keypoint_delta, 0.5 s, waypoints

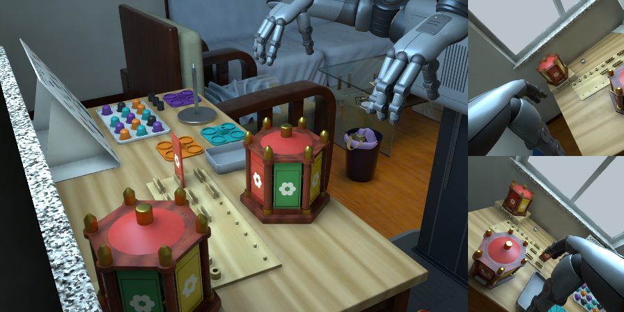R 112 326 1069, 0 100 0, -87 0 -50, 96, tips 17 -13 122, 29 106 124, 6 107 125, -18 107 121. L 260 295 707, 0 100 0, 87 0 49, 96, tips 17 13 122, 29 -106 123, 6 -107 125, -18 -107 121. Base. Camera 627, -1 48 88, 100 3 0

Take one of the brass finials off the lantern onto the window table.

R479536460496495469571498470t500519502i498479501m500479500r502479500 L455549560472503469512498529t500481502i498521501m500521500r502521500 B500500500
